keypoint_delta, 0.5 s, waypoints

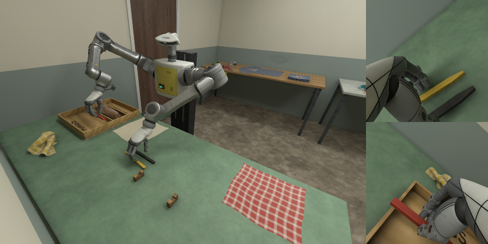R -534 493 933, 0 100 0, -55 0 -84, 9, tips 16 35 135, 25 61 135, 6 60 135, -11 59 132. L -205 554 643, 0 100 0, 64 0 77, 59, tips 12 -14 134, 25 -89 136, 6 -89 135, -12 -89 131. Base. Camera 1410, 1 50 87, 100 -3 0

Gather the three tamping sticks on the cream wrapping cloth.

R500500500495500493505500508t498518494i499492497m500493496r500498499 L500508500502500503496500496t500502500i500499500m500499500r500499500 B500500500
